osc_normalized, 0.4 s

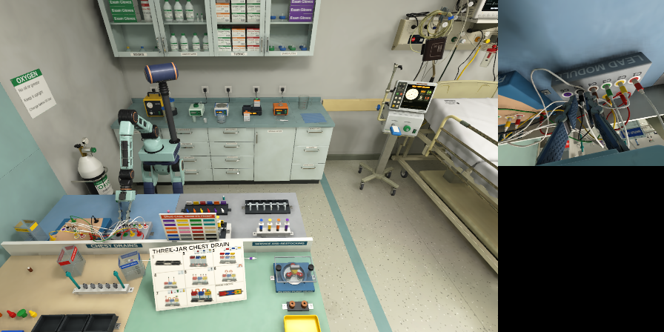R 688 8 926, 65 -1 -76, -3 100 -4, 19. Base. Camera 1673 771 2056, -81 -1 -59, -1 100 0

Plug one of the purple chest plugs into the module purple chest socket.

[-0.098, 0.003, 0.203, 0.025, 0.014, -0.024, 0.60, 0.000, 0.000, 0.000]
